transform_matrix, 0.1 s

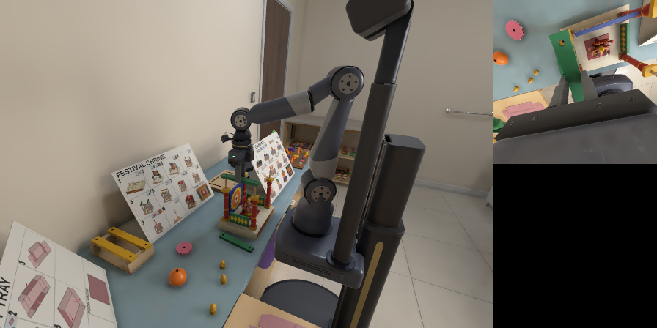R 331 101 247, 0 0 -100, 0 -100 0, 25. Base. Camera -4 801 632, 37 -84 -39, -91 -42 3
matrix: 1.000 -0.001 0.002 0.331 -0.001 -1.000 0.004 0.101 0.002 -0.004 -1.000 0.247; gripper: 0.025
base: 0.000 0.000 0.000

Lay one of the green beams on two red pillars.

matrix: 1.000 -0.001 0.003 0.331 -0.001 -1.000 0.007 0.101 0.003 -0.007 -1.000 0.237; gripper: 0.000
